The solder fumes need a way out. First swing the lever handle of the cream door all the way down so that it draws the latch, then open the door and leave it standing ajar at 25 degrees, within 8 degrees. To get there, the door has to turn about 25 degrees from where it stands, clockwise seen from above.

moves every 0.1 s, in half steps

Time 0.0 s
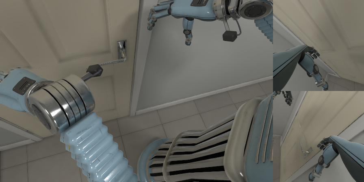C565 R536611353500600500413500548108t516523626i525655627m507655627r489656622l472656603e637597326 L446610295500600500587500452108t516477626i525345627m506345627r489344622l472344603e519596222

Lt500499500i500501500m500501500r500501500l500501500
R502502499 L504500505501502502500t500492502i500512500m500512500r500512500l500507503
R504504498497500499500 L510502513503506503500t500490502i500512500l500512503
R505508496495502498500 L526504530508512508500t500490500i500512500m500512500r500512500l500514501
R508512494493504494500 L543504551512520512500t500488499i500512500m500512500r500512500l500511500
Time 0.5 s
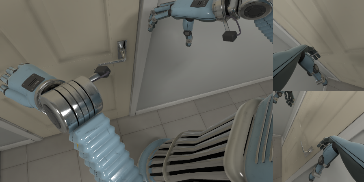C565 R537612352502600497413503549108t516523626i525655627m507655627r489656622l472656603e637597326 L450611301496600504584506446090t516466628i525359627m506359627r489359622l472360607e522597221

R512514493491504493500 L555504563513524514500t500490500i500512500m500512500r500512500l500511499
R514516492491502493500 L561504567514524513500i500512500m500512500r500512500l500511500
R517518493491504493500 L563504567514524513500i500510500m500511500r500510500l500504500
R516518491488504492500 L563504567515524515500t500496498i500505500m500505500r500505500l500504500e525510498
R515518489488504492500 L562504569515522515500t500496499i500503500m500503500r500503500e510504493
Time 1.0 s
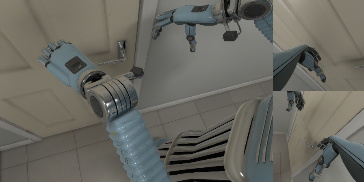C565 R542617349508599487415514551108t516523626i525655627m507655627r489656622l472656603e638598325 L466612320484597519567525430065t516457628i525375627m506375627r489374622l472372606e530601221

R514518492491504493500 L559506568514524513500t500489500e500500496
R516518491490504491500 L555510568514524513500t500499500i500502500e503502503
R515516489488504492500 L551512568514524513500t500495501i500506500m500503500e505502511
R515516489488504492500 L543514564514526513500t500495500i500501500m500501500
R515516489490504491500 L533518562515526515500t500496500i500499500
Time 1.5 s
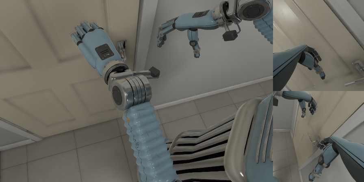C565 R546622346515596476419526553108t516523626i525655627m507655627r489656622l472656603e638598324 L480615340478591536545542421053t516448628i525379627m506378627r489375622l472373606e531601223

R515514489491504493500 L521522554514522513500t500497499i500497500m500499500
R513512490491502493500 L510524544512520512500t500498500i500502500m500501500
R510510493493502494500 L501520532508516508500i500499500m500499500
R505506496497502497500 L493514520503508503500t500499500
R503502497 L494508511503502501500m500499500
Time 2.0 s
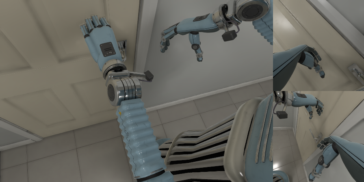C565 R549624344519594470422533553108t516523626i525655627m507655627r489656622l472656603e638598323 L481620350476585546530552420052t516445628i525377627m506377627r489375622l472373606e525599227

hold
hold
hold
hold
hold
hold
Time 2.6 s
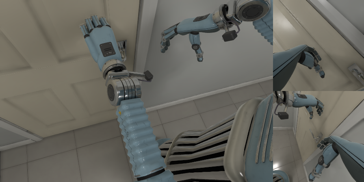C565 R549624344519594470422533553108t516523626i525655627m507655627r489656622l472656603e639598323 L481620350476585547530552420052t516445628i525377627m506377627r489375622l472373606e525599228

R502508499e499506503 L500508500e500508500
R500520500e502518506 L500520500e503522501
R500532500e501530508 L500532500e503534501
R499542498e502536506 L500542500e503542501
R499552498e505538502 L500552500e505544502
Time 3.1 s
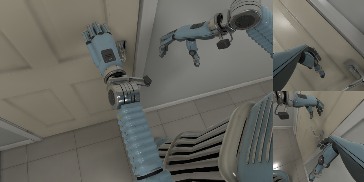C565 R549633344519594470422533553108t516523626i525655627m507655627r489656622l472656603e639604324 L481629351476585547530552420052t516445628i525377627m506377627r489375622l472373606e526605228

R502550499e504538500 L500550500e505542502
R502542499e503538503 L500542500e503542501
R500538500e500540504 L500538500e502542499
R500542500e500540504 L500542500e502542499
R500542500e500540504 L502542499e502542499
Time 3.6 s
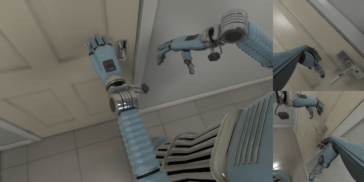C565 R549646344519593470422533553108t516523626i525655627m507655627r489656622l472656603e640615324 L481641351476585547530552420052t516445628i525377627m506377627r489375622l472373606e527617228

R500540500e500540504 L502540499e502542499
R500540500e500540504 L499540498e502542499
R500540500e500540504 L499540498e500542500
R499540498e500540504 L500540500e500542500
R499542498e500538504 L500542500e501542502
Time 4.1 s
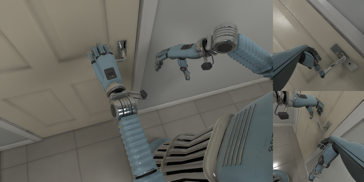C565 R549657344519594470422533553108t516523626i525655627m507655627r489656622l472656603e641626325 L481653350476585547530552420052t516445628i525377627m506377627r489375622l472373606e527629228

R502538499e501538506 L500538500e500542500
R502526499e498538512 L500526500e499542498
R500512500e498522510 L500512500e500524500
hold
hold
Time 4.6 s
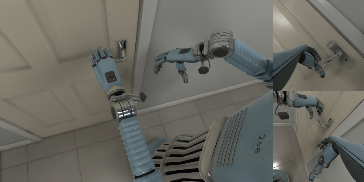C565 R549662344519594470422533553108t516523626i525655627m507655627r489656622l472656603e641633327 L481657351476585547530552420052t516445628i525377627m506377627r489375622l472373606e527637228

hold
hold
L499508507
L496518515
L493530518
L492542517
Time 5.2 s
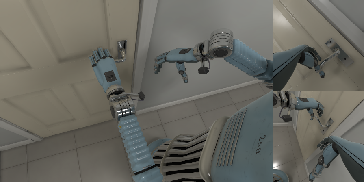C565 R549662344519594470422533553108t516523626i525655627m507655627r489656622l472656603e641633327 L480661353476585547530552420052t516445628i525377627m506377627r489375622l472373606e527636232

L498550510
L499552503
L500548500
L502542499499500498500
L504538500502500490500
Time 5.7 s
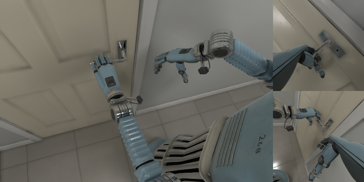C565 R549662344519594470422533553108t516523626i525655627m507655627r489656622l472656603e641633327 L480675355477585547530552420052t516445628i525377627m506377627r489375622l472373606e528636237

L507536501505498481500
L513538501506498473500
L517540504506498469500i500502500
L521540504506498467500i500503501
L524538505506498467500
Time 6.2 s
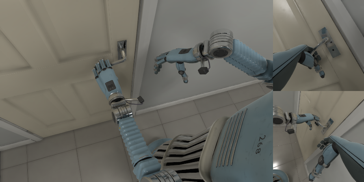C565 R549662344519594470422533553108t516523626i525655627m507655627r489656622l472656603e641633327 L483681356495585553543550424053t516445628i525375627m506377627r489375622l472373606e527635240

L527538508506498469500i500504501
L532536508506498469500
L536534508506500467500i500505501
L537532510505500470500
L532526508503500477500
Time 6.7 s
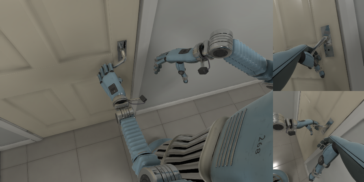C565 R549662344519594470422533553108t516523626i525655627m507655627r489656622l472656603e641633327 L491688358521576561560539430053t516445628i525375627m506377627r489375622l472373606e526633244

L527522506499500487500i501506501
L524522505496502495500
L521522504496502500500i500508501
hold
Li499509502
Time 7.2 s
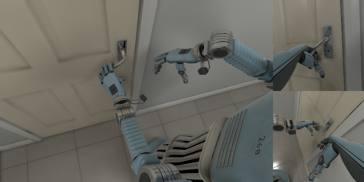C565 R549662344519594470422533553108t516523626i525655627m507655627r489656622l472656603e641633327 L493688359527573563563536431053t516445628i525374626m506377627r489375622l472373606e525632244

L520524502
L522524495494504502500i500510502
L525524483494506502500
L528524460493508503500i500511502
L528522438493510505500
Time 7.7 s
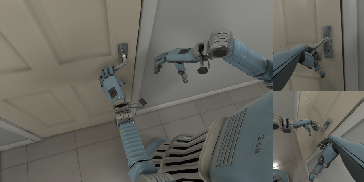C565 R549662344519594470422533553108t516523626i525655627m507655627r489656622l472656603e641633327 L494688353529574560560535428053t516445628i525375627m506377627r489375622l472373606e523633238

L525518420493514509500i499511502
L516514410493516514500i499511502
L506508408493516520500
L498502409493516525500i500507501
L493496412493516525500i500504501
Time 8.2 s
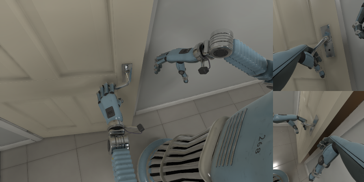C565 R549662344519594470422533553108t516523626i525655627m507655627r489656622l472656603e641633327 L493686329525581553544539419049t516445628i524383629m506377627r489375622l472373606e515631214

L488492411495516524500i501501500
L486492410496516526500i501500500
L483492409496516526500i501499500
L480494408496514526500i500499500
L479492411498514527500i500499500
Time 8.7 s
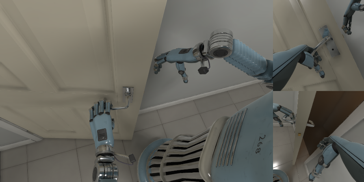C565 R549662344519594470421533553108t516523626i525655627m507655627r489656622l472656603e641633327 L487683307513587548526544414051t516445628i525379628m506377627r489375622l472373606e508620195

L482494421499514522500
L482496432499512518500
L484498448498510516500i500500499
R503500501 L490500461499508513500
L493500475499506509500
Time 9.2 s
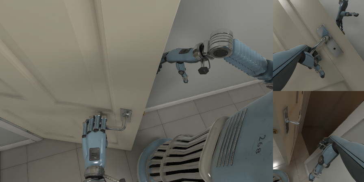C565 R549662344519594470422533553108t516523626i525655627m507655627r489656622l472656603e641633327 L481680290503588548509547412052t516445628i525377627m506377627r489375622l472373606e505612185

L497502484498504505500
L499504494i500500501
hold
hold
Lm500498500
L502504499501500502500i499501500
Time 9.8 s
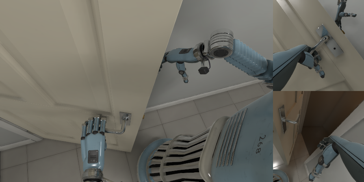C565 R549662344519594470422533553108t516523626i525655627m507655627r489656622l472656603e641633327 L480680288502588547507547412052t516445628i525376628m506377627r489375622l472373606e505610184

L500496500501500508500
L496488500502500514500
L493484499502500519500
L494482496502500519500
L494468492502504510500
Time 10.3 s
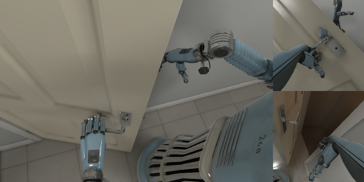C565 R549662344519594470422533553108t516523626i525655627m507655627r489656622l472656603e641633327 L478676288491587548501548412052t516445628i524377627m506376627r489375622l472373606e506610181

L495452489502508504500
L496436491i501500500m500501500
L499426487500504500500t500506500i501493500m500494500r500494500l500494500
L505432465t500518499i500482500m500483500r500485499l500482500
L511444439t500523501i500472500m500473501r500472500l500473497
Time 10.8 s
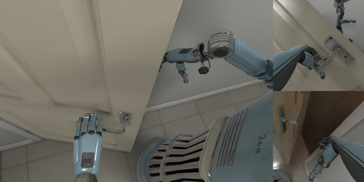C565 R549662344519594470422533553108t516523626i525655627m507655627r489656622l472656603e641633327 L478659283492587548496548412067t516452628i525368628m506368628r489368622l472364607e504597173

L516454419t500523499i500481499m500478499r500479500
L516462415t500516498i500488499m500486499l500492497
L514472426t500511497i500494499r500495500
L511482445t500506499i500496500m500498500r500496500
L505492472
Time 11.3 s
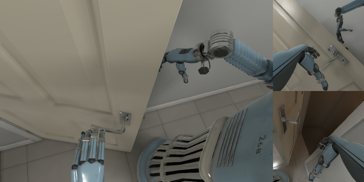C565 R549662344519594470421533553108t516523626i525655627m507655627r489656622l472656603e641633327 L481649263492587549496549413108t516477626i525345627m506345627r489345623l472344603e511582160

R500500500 L501498491
hold
hold
Lt500499500
hold
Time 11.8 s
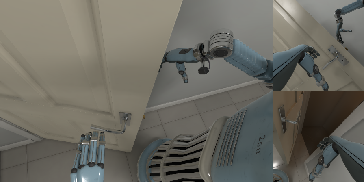C565 R549662344519594470422533553108t516523626i525655627m507655627r489656622l472656603e641633327 L482649262492587549496549413108t516479626i525345627m506345627r489344623l472344603e511581159

Lt500499500
hold
hold
hold
hold
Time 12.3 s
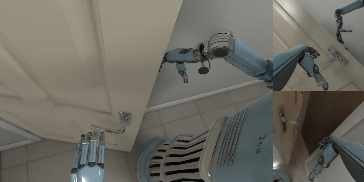C565 R549662344519594470422533553108t516523626i525655627m507655627r489656622l472656603e641633327 L482649262492587549496549413108t516477627i525345627m506345627r489344623l472344603e511581159

done
